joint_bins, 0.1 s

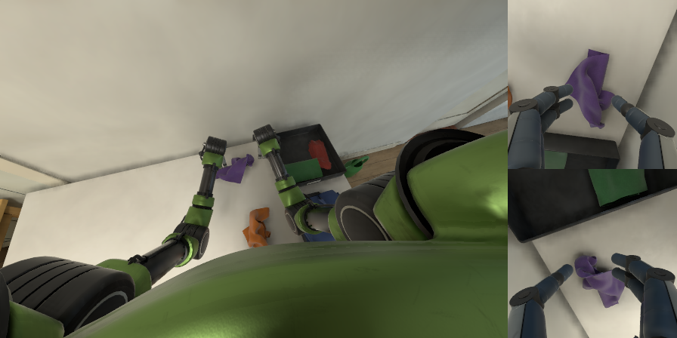R joints -7 5 100 -14 -68 -159, 559 -185 172, 0 0 -100, -97 22 1, 54, tips 0 -36 145, 12 35 146, -12 35 147. L joints -25 11 93 -20 -69 -149, 559 37 172, 0 0 -100, 100 9 0, 54, tips 0 36 145, 12 -35 146, -12 -35 146. Torso joints 771. Base. Camera 94 -17 955, 42 -11 -90, -26 -97 0

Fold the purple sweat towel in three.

128 128 128 128 128 128 111 128 128 128 128 128 128 128 128 128 128 128 128 128 128 128 111 128 128 128 128 128 128 128 128 128 128 128 128 128
